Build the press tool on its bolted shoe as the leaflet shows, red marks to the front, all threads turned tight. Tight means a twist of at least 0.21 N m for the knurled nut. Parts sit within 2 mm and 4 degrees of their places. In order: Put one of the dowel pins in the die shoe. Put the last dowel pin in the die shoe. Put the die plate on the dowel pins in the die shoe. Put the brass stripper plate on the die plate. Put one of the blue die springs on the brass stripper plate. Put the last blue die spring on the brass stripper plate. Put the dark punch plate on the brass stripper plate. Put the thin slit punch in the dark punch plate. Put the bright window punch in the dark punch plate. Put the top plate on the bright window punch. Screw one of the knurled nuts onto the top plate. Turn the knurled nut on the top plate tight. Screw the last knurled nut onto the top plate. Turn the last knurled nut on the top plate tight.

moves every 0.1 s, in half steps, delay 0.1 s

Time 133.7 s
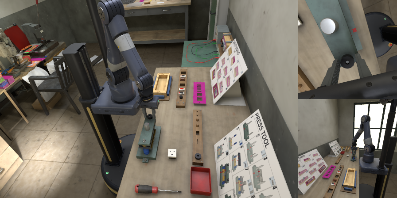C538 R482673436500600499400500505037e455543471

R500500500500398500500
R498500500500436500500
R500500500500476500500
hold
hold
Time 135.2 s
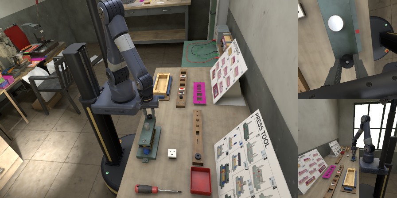C538 R482673436500600500405500530029e455543471

R500498498498612500500
R500498498500612500500
R500498498500612498500
R498498498498608500500
R498498498500610500500
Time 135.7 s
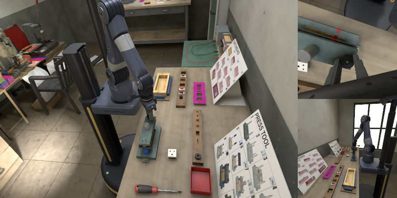C538 R482673436500600499479501598029e455543471

R498498498500610500500
R498500498498610500500
R498500498498610500500
R498500498500612500500
R498500498500608500500
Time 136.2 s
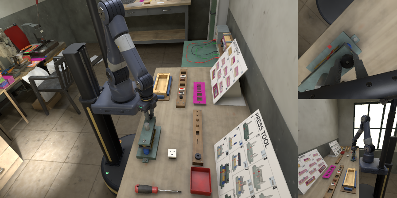C538 R482673436500600499574501567029e455543471

R498500498498610500500
R498498498498608500500
R498498500500612500500
R500498500500610500500
R500498500500612500500
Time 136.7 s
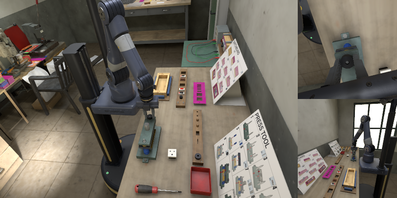C538 R482673436499600499595500470029e455543471

R500498500500612500500
R500498498500608500500
R500498498500608500500
R500500498498612500500
R500500498498612500500
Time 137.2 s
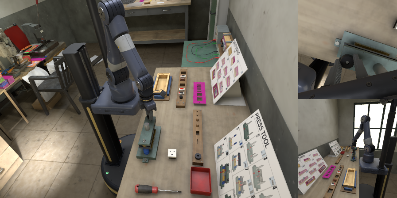C538 R482673436499600500522500402029e455543471

R500500498500612500500
R500500498498610500500
R500500498498602500510
R500500498498564500509
hold
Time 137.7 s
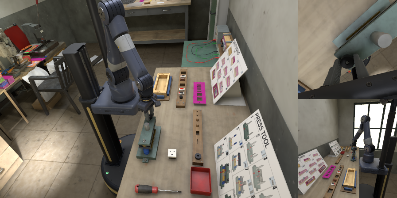C538 R482673435500600499437499423038e455543471

R500498502500502500500
R498498502500492500500
R498500500500454500500
R500500500500412500500
R500500500500392500500
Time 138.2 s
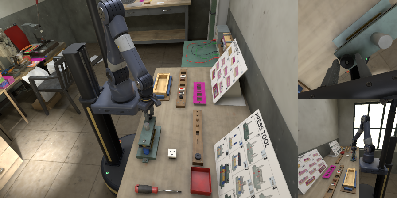C538 R482673436500600499465499406038e455543471

R500500500500388500500
R500500500502390500500
R500500500502390500500
R500500500500390500500
R498500500500392500500
